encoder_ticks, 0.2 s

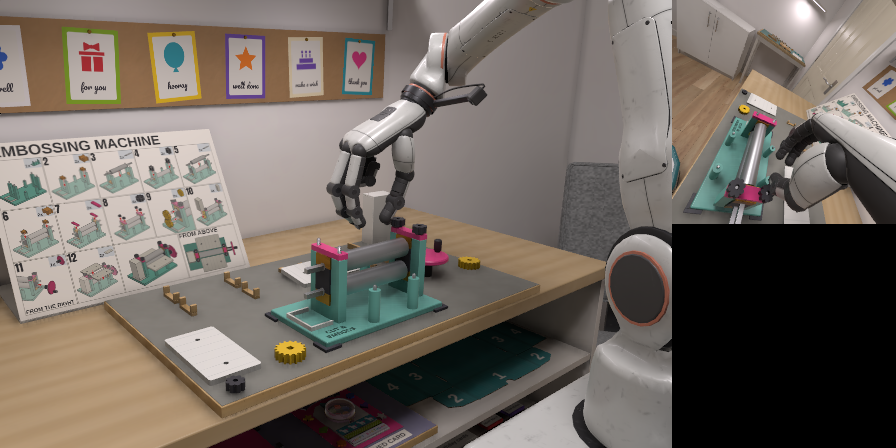R joints 21 14 99 14 90 -134, 563 -40 159, 0 3 -100, 28 96 3, 28, tips 27 50 173, 33 99 178, 9 99 178, -14 57 94, -30 55 85. Torso joints 476. Base. Camera -159 633 415, 75 -61 -27, -63 -78 2
2283,2209,3171,2204,3068,525,28,27,50,173,33,99,178,9,99,178,-14,57,94,-30,55,85,476,0,0,2048

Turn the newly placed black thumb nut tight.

2302,2205,3177,2194,3079,499,41,15,36,175,33,100,178,9,100,178,-14,57,94,-30,55,85,476,0,0,2048
